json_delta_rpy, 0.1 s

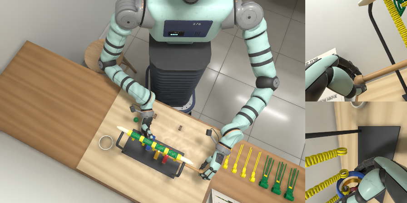R 542 -148 924, 91 33 26, 35 -25 -90, 66, tips 13 0 105, 17 77 106, 4 79 105. L 663 74 937, 43 -53 -73, -81 12 -57, 17, tips 13 -25 104, 19 -55 105, 3 -55 105. Base. Camera 659 -131 1895, -30 -1 -95, -1 100 0

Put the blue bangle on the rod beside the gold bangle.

{"right": {"position": {"x": 4.3, "y": -2.2, "z": -0.3}, "grip": 0.63}, "left": {"position": {"x": -2.6, "y": -5.5, "z": 0.1}, "grip": 0.03}}
